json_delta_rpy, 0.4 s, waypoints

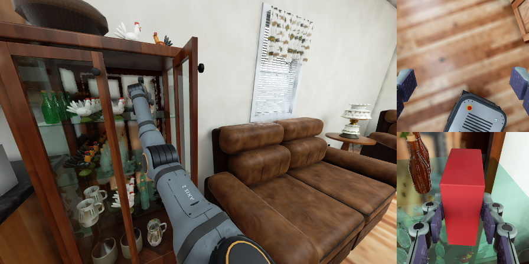R 639 -720 1272, 53 -81 -26, -84 -55 0, 40. L 386 329 1060, 45 17 -88, 44 -89 6, 106. Camera 86 -89 1323, 33 -90 -27, -94 -35 0

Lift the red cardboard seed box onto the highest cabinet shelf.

{"right": {"position": {"x": -0.3, "y": -0.5, "z": -8.7}, "rotation": {"roll": -0.1, "pitch": -0.1, "yaw": 0.0}, "grip": 0.29}, "left": {"position": {"x": -0.4, "y": 0.4, "z": 0.0}, "rotation": {"roll": 0.0, "pitch": -0.1, "yaw": 0.0}}}
